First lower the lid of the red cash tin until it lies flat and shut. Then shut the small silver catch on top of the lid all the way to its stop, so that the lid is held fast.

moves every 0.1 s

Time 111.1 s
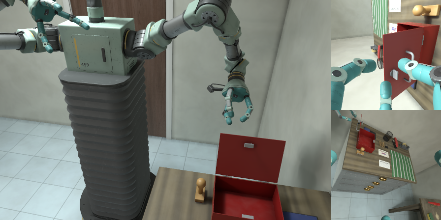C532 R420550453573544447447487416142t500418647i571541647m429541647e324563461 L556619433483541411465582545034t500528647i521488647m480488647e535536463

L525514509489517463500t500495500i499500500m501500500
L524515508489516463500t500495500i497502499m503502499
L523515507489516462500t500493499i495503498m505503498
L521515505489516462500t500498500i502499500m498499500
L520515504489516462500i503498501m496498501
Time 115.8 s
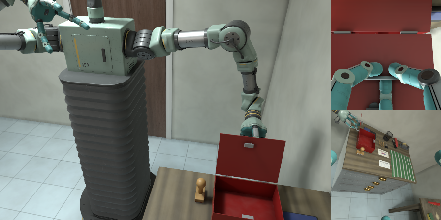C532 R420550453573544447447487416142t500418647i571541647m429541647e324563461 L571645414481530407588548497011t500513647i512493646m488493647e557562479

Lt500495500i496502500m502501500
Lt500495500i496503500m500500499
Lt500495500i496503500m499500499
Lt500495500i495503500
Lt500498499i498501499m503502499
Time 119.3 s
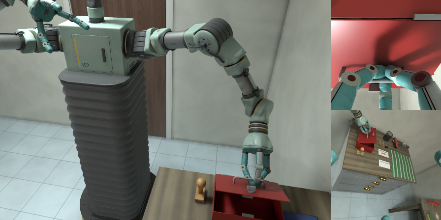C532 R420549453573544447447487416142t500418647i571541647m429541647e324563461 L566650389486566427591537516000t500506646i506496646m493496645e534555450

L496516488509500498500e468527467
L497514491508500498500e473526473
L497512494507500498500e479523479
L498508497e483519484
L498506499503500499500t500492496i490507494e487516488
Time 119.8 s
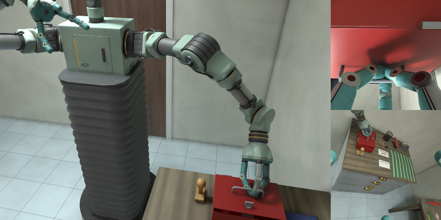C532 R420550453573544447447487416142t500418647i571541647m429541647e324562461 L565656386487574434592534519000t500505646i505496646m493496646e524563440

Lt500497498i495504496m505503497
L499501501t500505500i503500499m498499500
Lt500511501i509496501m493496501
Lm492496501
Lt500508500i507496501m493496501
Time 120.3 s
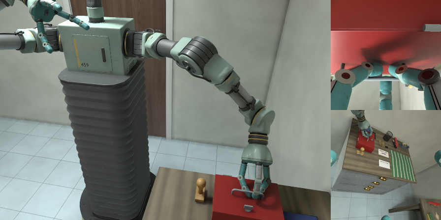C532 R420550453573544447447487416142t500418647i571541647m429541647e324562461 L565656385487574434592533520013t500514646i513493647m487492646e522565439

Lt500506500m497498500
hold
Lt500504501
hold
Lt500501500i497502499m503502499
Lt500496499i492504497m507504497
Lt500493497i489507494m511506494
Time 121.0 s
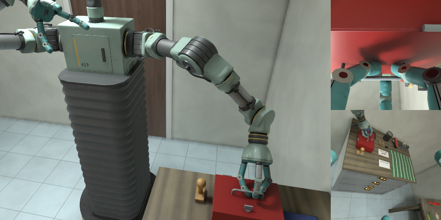C532 R420550453573544447447487416142t500418647i571541647m429541647e324562461 L565657386487574434592533520015t500517645i513493646m487492646e522566439

Li491505495
Lt500503502i506497502m495498502
Li509494504m493496504
L499496502t500507504i510492505m492496504
L499493505t500504502i504497502m497498502e493502496
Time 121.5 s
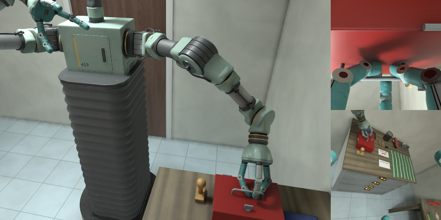C532 R420550453573544447447487416142t500418647i571541647m429541647e324562461 L565656386487574434592533520017t500516646i515492646m485491647e522565439

L500488508501500499500t500506502i503498501m497498500e490500494
L501483510503503496500t500505500m499499499e486494494
L500478510505508491500t500502499i501499499e484489494
L498476507508514485500
L496476504511519481500
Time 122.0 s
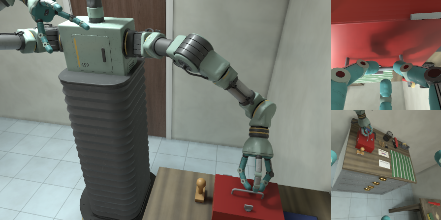C532 R420550453573544447447487416142t500418647i571541647m429541647e324562461 L566651388489578438595526515024t500521646i517490647m483490646e517562437

L494477498513522479500t500499500
L493480494514524478500
L491485489515525479500
L490489486516526480500
L488494482516526482500
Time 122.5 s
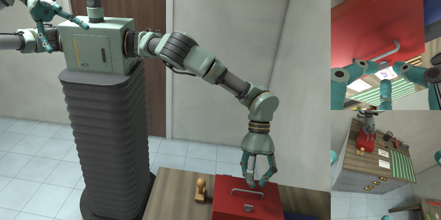C532 R420550453573544447447487416142t500418647i571541647m429541647e324562461 L563645386495590457599499487024t500520646i517490646m483490646e506560433

L487497479516527483500
L486501477516527484500
L487503477516527486500
L488505479515524488500
L490505482514521491500
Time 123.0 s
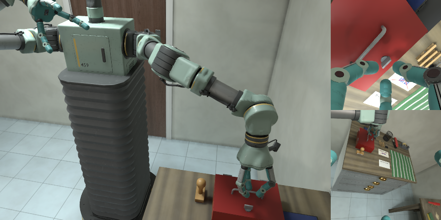C532 R420550453573544447447487416142t500418647i571541647m429541647e324562461 L559646378503597478586486451024t500520646i517490646m483490646e501569429

L493504486511517493500
L495503490509514495500
hold
hold
hold
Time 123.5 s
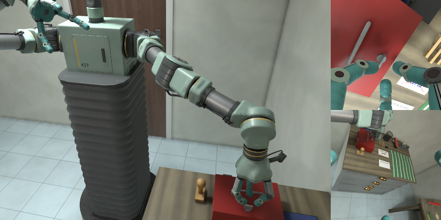C532 R420550453573544447447487416142t500418647i571541647m429541647e324562461 L557648374506599488575488435024t500520646i517490646m483490646e503576429

L499498502
hold
hold
L499502502t500498500i498502500m502501500
L499506502t500497499i497502499m504502499
L499511502501501500500t500498500i498501500m502501500
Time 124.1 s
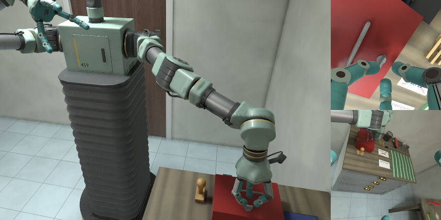C532 R420550453573544447447487416142t500418647i571541647m429541647e324562461 L558649374506599488575488435019t500518646i515491646m485491646e504577429

L498515502t500498499i497502499m503502499
L498516501t500500501i500500501m499500501
L498516501t500498499i497502499m503502499
L499513501500501500500t500500501i501500501m499499501
L499510502
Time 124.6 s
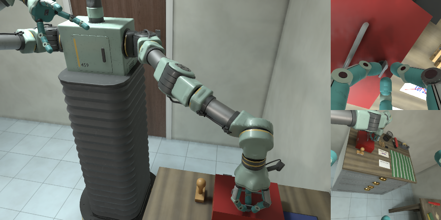C532 R420550453573544447447487416142t500418647i571541647m429541647e324562461 L557656373506599490574488434016t500517646i514492646m486492646e505582429

L499505502t500501501m498499501
L499502502
hold
Lt500495500i496502500m504502500
Lm504503500
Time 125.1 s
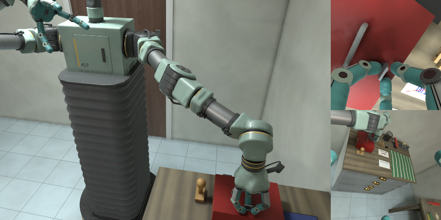C532 R420550453573544447447487416142t500418647i571541647m429541647e324562461 L558657373506599490574488434015t500515647i514492647m486492647e506583430

Lt500494500i496502500m505503500
Lt500494500i501500500m505503500
Lt500494500m505503500
Lt500494500m505503500
Lt500495500m505503500
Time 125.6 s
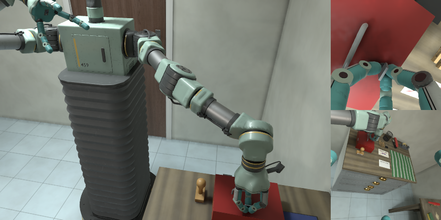C532 R420550453573544447447487416142t500418647i571541647m429541647e324562461 L558657373506599490574488434006t500508648i514492647m492496647e506583430

Lt500497498i496502499m504502498
Lt500494496i491505496m507504495
Lt500491494i487507494m511507492
L499499502500499500500
L499499502500495501500
L499499502499490501500
L499499502498484502500
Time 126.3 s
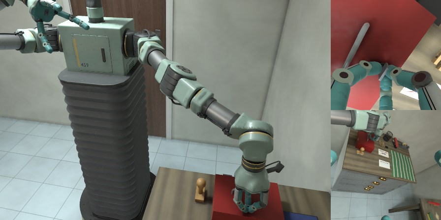C532 R420550453573544447447487416142t500418647i571541647m429541647e324562461 L558657373506599490577489437004t500506647i514492647m493496647e507584430

L500499502498479502500
L500499502498475502500
L500499502498473503500
L500499502497473503500
L500499502497473503500
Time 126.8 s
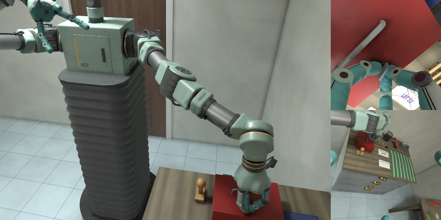C532 R420550453573544447447487416142t500418647i571541647m429541647e324562461 L558657373506599490592491463004t500507647i514493647m493496647e506584430

L500499502497473503500
L500499502498472503500
L500499502498472503500
L500499502498472503500
L500499503498472502500
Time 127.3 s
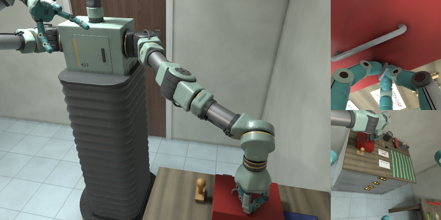C532 R420550453573544447447487416142t500418647i571541647m429541647e324562461 L558657373506599490600494497004t500507647i514493647m494497647e507586430

L499499503498472502500
L499499503498472502500
L499499503498472503500
L499499503498472503500
L499499503498472503500
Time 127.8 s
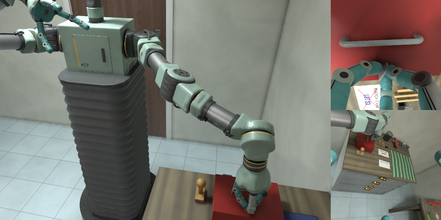C532 R420550453573544447447487416142t500418647i571541647m429541647e324562461 L559657374506599490594497533004t500507647i514493647m493497647e506586430

L499499503498473503500
L499499503498474503500
L499499503498476502500
L499499503498480502500
L498499503499486501500
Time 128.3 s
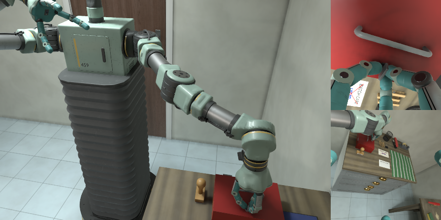C532 R420550453573544447447487416142t500418647i571541647m429541647e324562461 L559657374506599490580501560003t500506646i514493647m494497647e506587430

hold
L498499502
hold
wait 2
Lt500492496i488505494m509506494
Lt500499498i492502496m503502496
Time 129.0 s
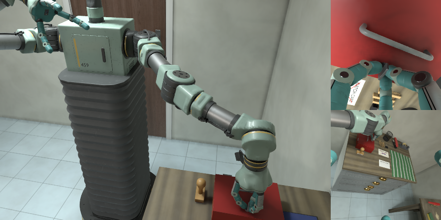C532 R420550453573544447447487416142t500418647i571541647m429541647e324562461 L559657374506599490574502567003t500506646i515494647m494496646e506588430

Lt500511499i501497498m492495499
Lt500516500i508494500m484491500
Lt500517500i509493500m484490501
Lt500513501
Lt500506501i505497501
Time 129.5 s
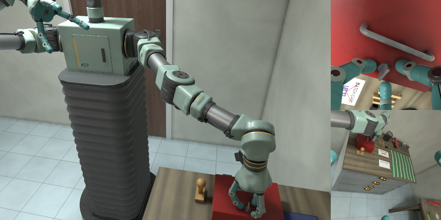C532 R420550453573544447447487416142t500418647i571541647m429541647e324562461 L559657374506599490574502567035t500526646i522488646m478487646e506588430

Li503498501
hold
L496498501500502500500i502498501
L494498500500505499500
L491498499500508499500i502498501
L490498499500511499500e497497498
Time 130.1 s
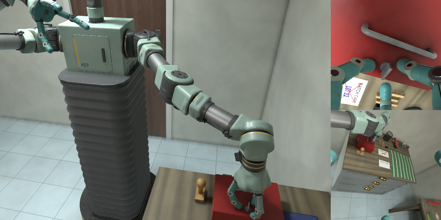C532 R420550453573544447447487416142t500418647i571541647m429541647e324562461 L558657373506599490578502563037t500527647i523487646m477486646e505588430

L491498500501512499500
L493498500501511499500i503498501
L496498501501508499500
Li502499501
hold
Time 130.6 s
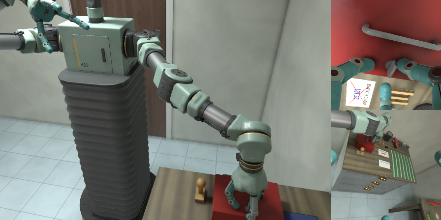C532 R420550453573544447447487416142t500418647i571541647m429541647e324562461 L556657373506599491584500554038t500527647i524486647m477486646e504586429

Lt500495499i498502500m503502500
Lt500494499i496503500
Lt500494500m504502501
Lt500501500i496503500m504502500
Li496503500m504502500
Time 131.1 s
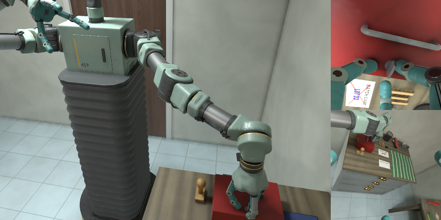C532 R420550453573544447447487416142t500418647i571541647m429541647e324562461 L556657373506599491585500553029t500523647i519489647m481489647e504586429

Li496502500m505503500
Li495502500m504503500
L499498503i495502500m504503500
Lt500499500i495503500m505503500
Li495503500m505503500
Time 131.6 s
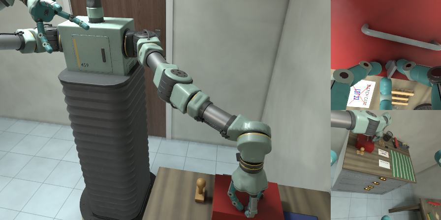C532 R420550453573544447447487416142t500418647i571541647m429541647e324562461 L556657373506599491585500553020t500525647i513492647m487493647e504586429

Li495503500m505503500
Li495503500m505503500
Li495503500m505503500
Li495503500m505503500
Lt500498499i498501499m502501498
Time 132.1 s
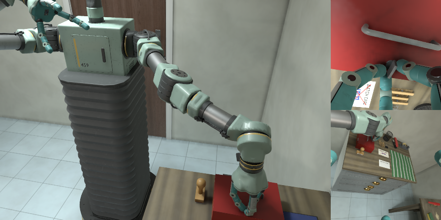C532 R420550453573544447447487416142t500418647i571541647m429541647e324562461 L556657373506599491585500553012t500524647i507496647m492495648e504586429

Lt500495498i496503497m506503496
hold
L499500503499499500500i496502497m506504496
L499501503499497500500t500497499i496502498m505504497
L499503503499496500500t500496499i495503497m505504497
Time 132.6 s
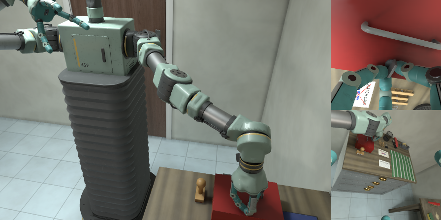C532 R420550453573544447447487416142t500418647i571541647m429541647e324562461 L556657373506599490584500554006t500521646i504498645m494496646e504586429

L499503503500495501500t500496499i495503497m506504497
L499503503t500495498i494504496m507505496
Lt500494498i493504495m508506495
Li492505495m508507494
hold
hold
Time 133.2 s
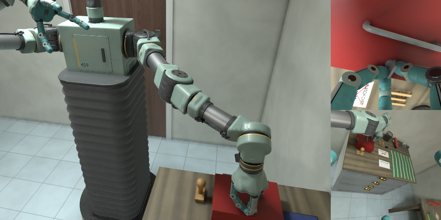C532 R420550453573544447447487416142t500418647i571541647m429541647e324562461 L556658373506599490582501557004t500520645i504497645m495496645e505587429

L499503502499496500500t500488495i485510489m515511489
L499503502499492501500t500480490i476515479m524516479
L499502502499488501500t500478489i474516477m526517477
L500502502498486502500m525518477
L500502502498484502500i475516477m525517476
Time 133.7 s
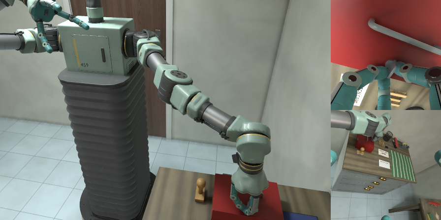C532 R420550453573544447447487416142t500418647i571541647m429541647e324562461 L556658372507599490575501566003t500519645i503498644m498495645e505587429

L500502502498484502500
L499502502498485502500
L499502502498488502500
hold
L498503502499495502500t500479489i474515477
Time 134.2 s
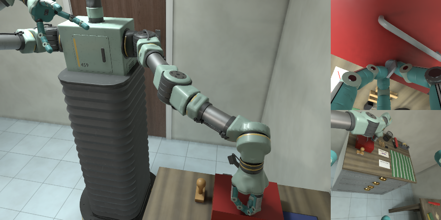C532 R420550453573544447447487416142t500418647i571541647m429541647e324562461 L557657372507599489565503576003t500519645i504498644m499495645e504588429

hold
L498503503
hold
hold
L498498503500505501500t500484492i479512484m519514483
L497495503501510500500t500494498i492504495m507505495
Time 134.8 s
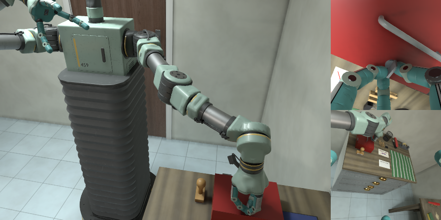C532 R420550453573544447447487416142t500418647i571541647m429541647e324562461 L557658372507599490565503576003t500519645i504498644m499495645e504588429

L497494503500511500500t500501500i501500500m499500500
Lt500502500i502499500m498499500
L498489503t500504500i502498500m498499500
L497483504t500500499i499500500m500501500
L496475506498500499500t500504500i505497500m495498500
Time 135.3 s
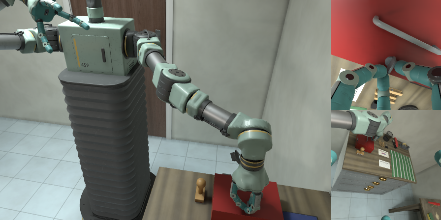C532 R420550453573544447447487416142t500418647i571541647m429541647e324562461 L556655373506599489572503570009t500522645i507497645m496493646e503586429

L495470507496500498500t500514501i518489501m480491501
L493467510491500495500t500523502i524486501m475489501
L492467513486500492500t500528501i530483501m467485501
L489467518482500490500i523487500m476488500e441460495
L488467522479500488500t500509500i515492500
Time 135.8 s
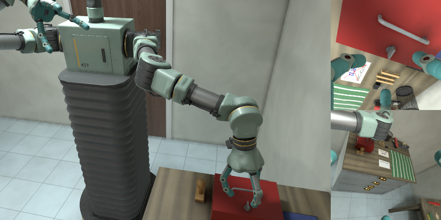C532 R420550453573544447447487416142t500418647i571541647m429541647e324562461 L554643376514596474573508568077t500552646i538479646m462478647e488574426

L486468527478500488500t500499500i506496500
L485470531478499487500t500495500m498499500
L485473533480499488500
L485476532481499489500
L487480528484499490500
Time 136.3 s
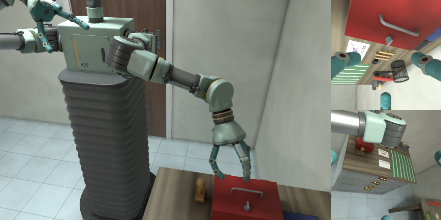C532 R420550453573544447447487416142t500418647i571541647m429541647e324562461 L548632385528582449574516565080t500548646i541476646m459476647e468561427

L489484524487500492500
L492489517491500494500
hold
hold
hold
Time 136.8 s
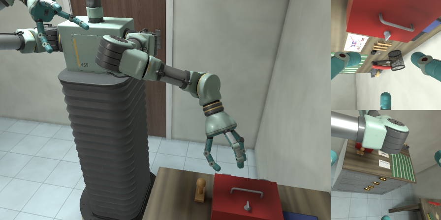C532 R420550453573544447447487416142t500418647i571541647m429541647e324562461 L546629390533574441575517564079t500548646i541476646m459476647e461561428

hold
hold
hold
hold
hold
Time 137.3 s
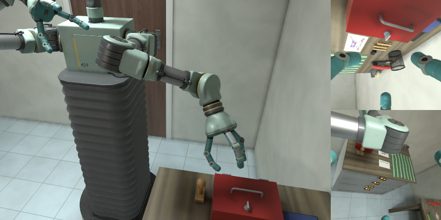C532 R420550453573544447447487416142t500418647i571541647m429541647e324562461 L546629390533574441575517564079t500548646i541476646m459476647e461561428

L500499501
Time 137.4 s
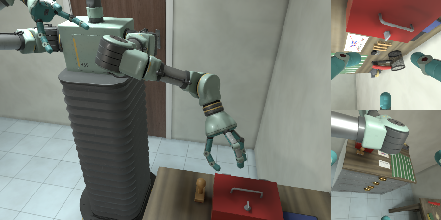C532 R420550453573544447447487416142t500418647i571541647m429541647e324562461 L546629390533574441575517564079t500548646i541476646m459476647e461561428

hold
hold
hold
hold
hold
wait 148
done
